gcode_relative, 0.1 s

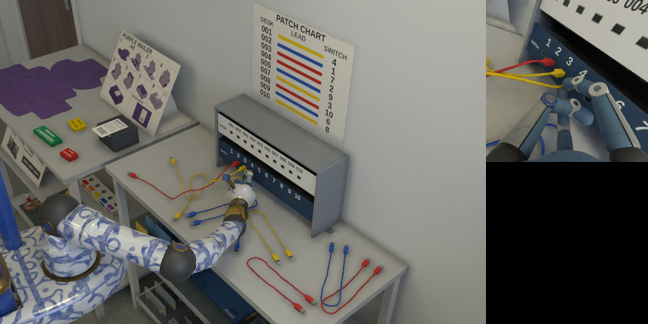R 682 71 85, 65 76 -1, 76 -65 2, 15, tips 0 28 101, 8 -4 143, -8 -5 143. Base. Camera -156 -1238 1291, 43 68 -59, 85 -53 0

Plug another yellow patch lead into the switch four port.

G91 G1 X3.9 Y0.8 Z-0.2 A-0.1 B0.0 C-1.6 S2.3
M100 (index) -0.8 -2.7 -0.5
M100 (middle) 1.0 -1.8 -0.8
M100 (base) -0.3 -0.1 0.0
